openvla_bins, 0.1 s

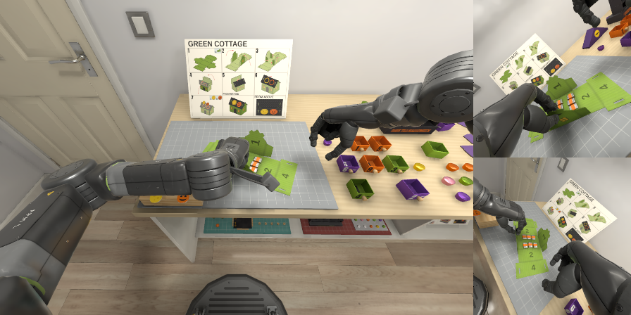R 204 -22 428, -12 70 71, -49 -66 57, 19, tips 15 23 125, 15 71 125, 7 44 74, -10 40 66, -21 39 59. L 12 20 515, 8 42 91, -26 89 -38, 0, tips 15 -39 124, 24 -50 125, 6 -53 125, -10 -43 56, -22 -42 51. Base. Head 0 45. Camera 492, 0 -65 -76

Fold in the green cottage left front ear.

128 128 128 128 128 128 49 128 128 128 128 128 128 128 128 128 128 128 128 128 128 128 126 126 130 129 118 119 0 128 128 128 128 128 128 128 128 128 128 128 128 128 128 128 128 128 128 128 128
